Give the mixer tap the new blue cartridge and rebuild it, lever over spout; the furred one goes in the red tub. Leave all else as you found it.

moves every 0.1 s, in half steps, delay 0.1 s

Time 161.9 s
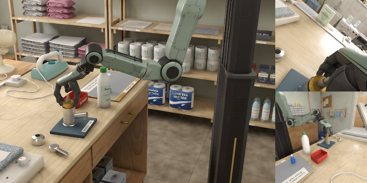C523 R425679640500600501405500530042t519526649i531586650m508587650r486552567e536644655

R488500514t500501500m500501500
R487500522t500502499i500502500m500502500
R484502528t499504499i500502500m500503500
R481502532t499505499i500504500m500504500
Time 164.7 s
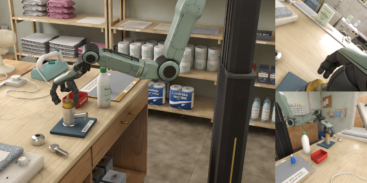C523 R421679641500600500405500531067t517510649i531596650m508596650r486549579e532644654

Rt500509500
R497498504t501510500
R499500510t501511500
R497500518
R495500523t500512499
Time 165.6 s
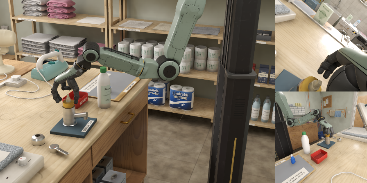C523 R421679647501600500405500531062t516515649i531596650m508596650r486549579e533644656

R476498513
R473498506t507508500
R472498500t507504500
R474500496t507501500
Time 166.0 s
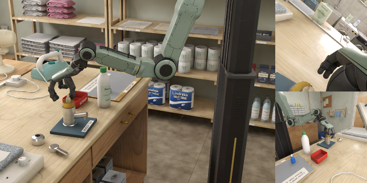C523 R417679650500600501405500531053t516524648i531596650m508596650r486549579e529643656

R475500492t507498500
R476500486t507496501
R478500483t506494501
R483500477t506492501
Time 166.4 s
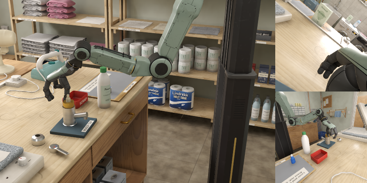C523 R411678650500600500405500531052t519525648i531596650m508596650r486549579e524641656

R490502474t505491501
R494502473t504490501
R498502471t503488501
R504504472t501487501
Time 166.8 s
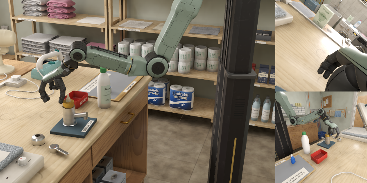C523 R408678645500600500405500531053t523524648i531596650m508596650r486549579e521639654

R510504473t499487500
R515504478t497487500
R519504481t496488500
R523502483t494490500
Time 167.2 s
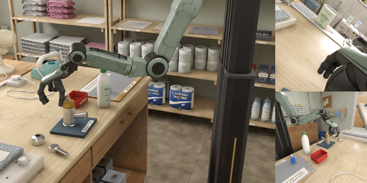C523 R408678640500600500405500531059t526518649i531596650m508596650r486549579e521639652

R526502490t493492499
R527502494t492496499
R527502498t492498499
R526500504t492501500
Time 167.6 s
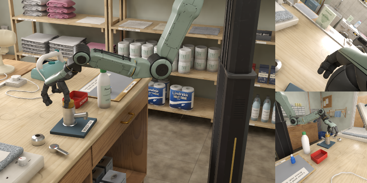C523 R413678636500600500405500531067t523510649i531596650m508596650r486549579e525641652

R525500508t493502500
R522500513t494504500
R520502517t495506499
R515500520t495507499
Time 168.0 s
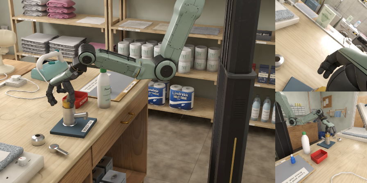C523 R418678637500600500405500531067t519510649i531596650m508596650r486549579e529643653

R511500522t496507499
R506500515t497508500
Rt498509500
Rt499509500
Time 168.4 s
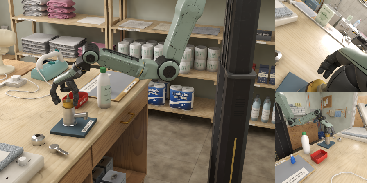C523 R422678641500600500405500531065t517512648i531596650m508596650r486549579e532644654

R495500503t499510500
R495500505t500510500
R496498516t500511500
R496498528
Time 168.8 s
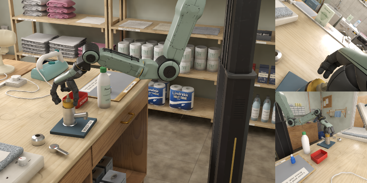C523 R422678641501600500405500531064t517513649i531596650m508596650r486549579e532644654

R489500535t501513499
R479500533
R470498528t504513499
R463498517t505511499
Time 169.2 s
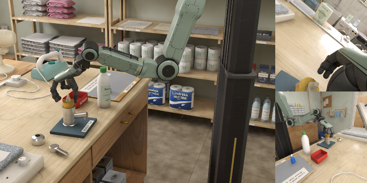C523 R420678648501600500405500531060t514517648i531596650m508596650r486549579e532644656

R461498504t507508500
R462500495t507504500
R466500483t507501500
R471500474t506497501
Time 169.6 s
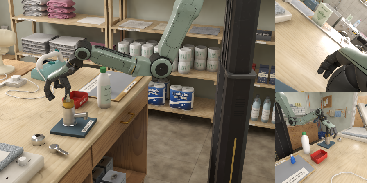C523 R412678650501600500405500531051t517526648i531596650m508596650r486549579e525641656

R481500467t506494501
R491502462t505492501
R504502460t504490501
R514502462t502489501
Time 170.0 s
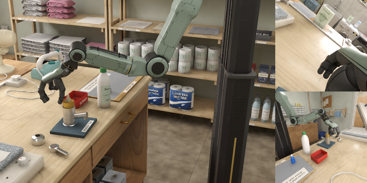C523 R408678643500600500405500531051t522526648i531596650m508596650r486549579e521639654

R524502471t500488501
R533502479t498489500
R538502489t495490500
R538502500t494492500
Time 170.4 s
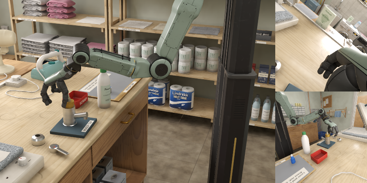C523 R413678637500600501405500531061t525516649i531596650m508596650r486549579e524640652

R537502511t493496500
R532500519t494499500
R532500517t495502500
R535500511t496504500
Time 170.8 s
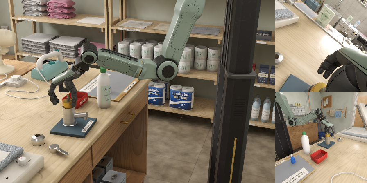C523 R421678639500600500405500531067t519510649i531596650m508596650r486549579e531643653

R522500503t500505500
R508500499t502505500
hold
hold
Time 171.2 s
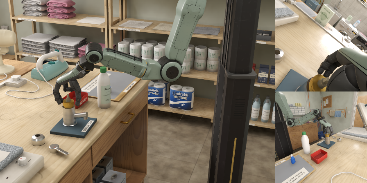C523 R425678640500600500405500531061t518516649i531596650m508596650r486549579e535644654

R498500500500498500500i500498500m500498500
R500500500500496500500t501504500i500495500m500495500
R500500500500494500500
R500500500t500505500i500496500m500495500
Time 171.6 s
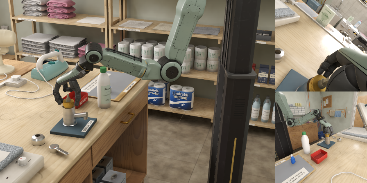C523 R425678640500600501404500529055t519518649i531593650m508592650r486549579e535644655

R500500500500494500500t500504500i500496500m500495500
R500500500500488500500t500504500i500496500m500495500
R500500502498468500500t500504500i500496500m500499500
R502500500498446500500t500500499i500496501m500501500
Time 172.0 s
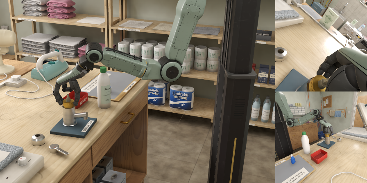C523 R424678640500600500402500520046t520523649i531588650m508588650r486549579e536644655

R502500500500436500500t500499500
R500500500500436500500t500506499i500498499m500496499
R500500500498436500500t501517497i499493498m500491498r500500497
R500500500498434500500t502526494i499489497m500487496
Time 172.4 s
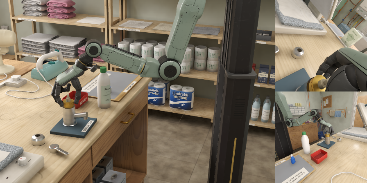C523 R425678640500600501404500473044t520524649i531587650m508587650r486549579e535645658

R500498502498434500500t501525494i499488497r500500496
R500498502500444500500t501526494m500488497r500500497
R500496500500460500500r500500497
R500492500500478498500r500501497
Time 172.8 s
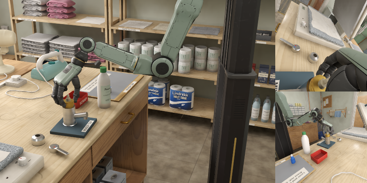C523 R425678640500600500426500433042t520525648i531586649m508587650r486549574e528642661

R500490500500492498500r500501497
R500492500
Rm499487496r500501497
hold
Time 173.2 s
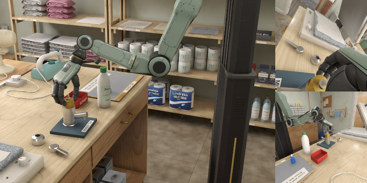C523 R425676640500600501430501428042t519526648i531586649m508587650r486550571e525641662

hold
R500484500500504500500t502525494m500487496r500501498
R498464502500510500500
R489446508500520500500
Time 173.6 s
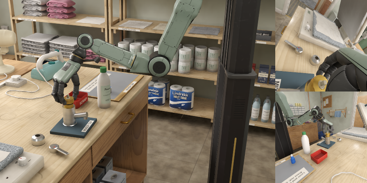C523 R425674640501600500428501430042t519525648i531586649m508586650r486551568e525641662

R477438517500530500500
R457456534500534500500
R439480548500536500500
R432504553500536500500
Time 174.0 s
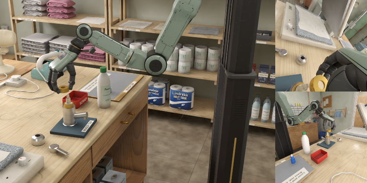C523 R417663646501600500414501448042t520525648i531586649m508586650r486552567e521640662

R434522551500536500500
R441540548502536500500
R445550545502536502500
R452560540502534502500
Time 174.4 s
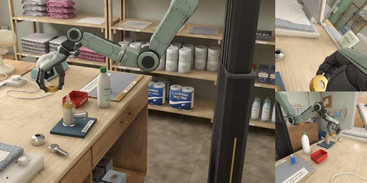C523 R403669657502600500403502474042t520525648i531586649m508586650r486552567e513636664

R454566536502534502500
R459572532502536502500
R461574529502536502500
R471578522502536502500
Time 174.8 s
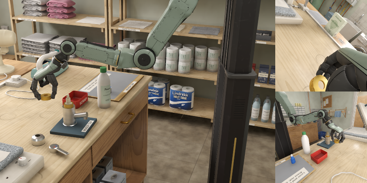C523 R393684665502600499400502501042t520525648i531586649m508586650r486552567e509633664

R479580517502534502500
R491578509502528502500
R498568502502520502500
R502548498502510502500
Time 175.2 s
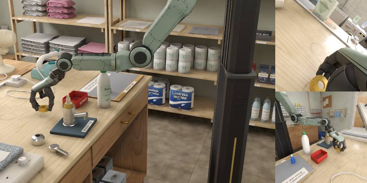C523 R389701668501600499403501524042t520525648i531586649m508586650r486552567e504631663

R502530498
hold
hold
R502506500
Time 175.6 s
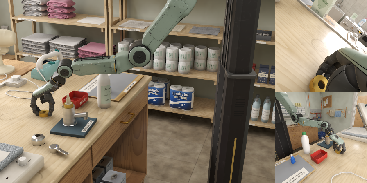C523 R389706668500600500404500527042t520525648i531585649m508586650r486552567e503630662

hold
Rt502520496i499492499m500490497
R502504500t501507499i499497500m500497499
R502500500t500499500i500500499m500501500
Ri500501500
R500500500t500499500
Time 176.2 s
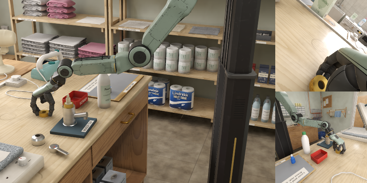C523 R389706668500600500404500527044t520524649i531586650m508587650r486552567e503630662

R500498500i500501500m500501500
R500494500t500498500i500503500m500503500
R500478500t500494500i500507500m500508500r500499503
R502460498t500493500i500507500r500499506
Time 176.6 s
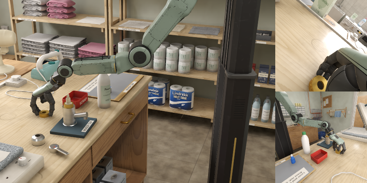C523 R389705668500600500404500527047t520522649i531588649m508589650r486552567e503630662

R505436495500496498500t500495500r500499506
R512418490500492498500t500499500r500499507
R525410481500490500500r500499506
R539412469500490500500r500498505
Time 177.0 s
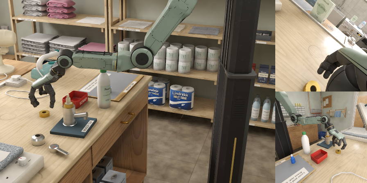C523 R390692667500600500403500524060t520516649i531595650m508596650r486550575e507632662

R548414460500490498500
R555418455500490498500
R562426450500490498500
R569438443498490498500
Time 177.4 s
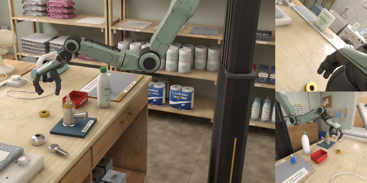C523 R401673659500600501401499517060t520517649i531595650m508596650r486548579e515637660

R578460438498488498500
R580480437500488498500
R571492444500492498500
R555498455499494496500
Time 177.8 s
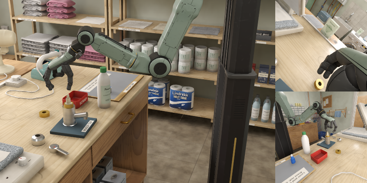C523 R417663646499600501400499509060t520517649i531595650m508596650r486548579e526642657

R530502476
R509502493
hold
hold
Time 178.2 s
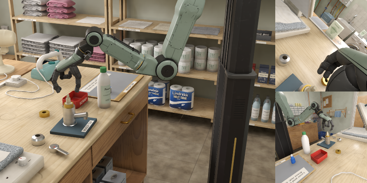C523 R425663640500600500400500506060t520517649i531595650m508596650r486548579e531643656

R502512498t500503500i499497500m500497500
R502524498500500502500t500505500i499495500m500495500
R502534500t500505500
R502538500t500504500i500496500m500495500
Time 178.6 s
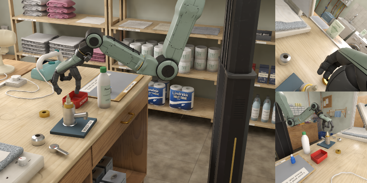C523 R425665640500600500400500506055t520519649i531593650m508593650r486548579e532644656

R502538500t500504500i500496500m500495500
R500532500t500504500i500496500m500495500
R500522500t500504500i500496500m500495500
R500514500t500504500i500496500m501495500
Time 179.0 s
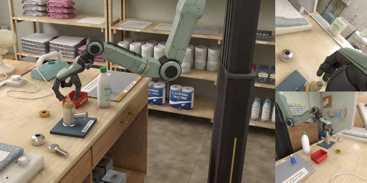C523 R425673640500600500400500506044t520524649i530587650m508587650r486548579e535644656

Rt500504500i500496500m501495500
Rt500504500i500496500m500495500
Rt499505500i500496500m500495500
Rt499505500i500496500m500495500
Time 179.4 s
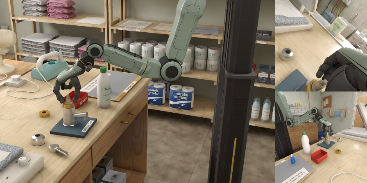C523 R425675640500600500400500506034t520529649i530582650m508581650r486548579e536645657

Rt500505500i500496500m500495500
Rt500505500i500496500m500495500
Rt500505500i500496500m500495500
Rt500505500i500496500m500495500
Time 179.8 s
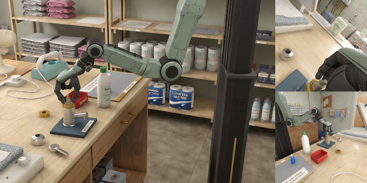C523 R425675640500600500400500506022t520535649i530577650m508574650r486548579e536645657

Rt500505500i500496501m500500499
Rt500505500i500496501
R502500500t500500499i500495500
Ri500493499
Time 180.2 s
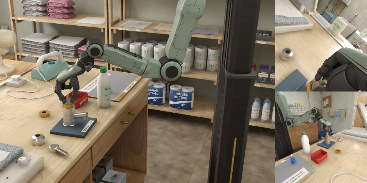C523 R425675640500600500400500506014t520540649i530573651m508573650r486548579e536645657

Rt500507498i500495498m500497499
Rt501518496i498492497m499493498r500501497
R502496500t502523493i498490496m499491497r500500496
R500492500t502520493
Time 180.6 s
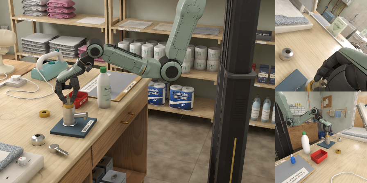C523 R425675640500600500400500506011t519541649i531570650m508572649r486548579e536645657

R498486502t502521493i498488496m500491496r500500497
R498480500t503523492i497487495m500489495r500500497
R500476500t503525490i497485494m499488494r500501497
R500472500t503526489m499487494r500501497
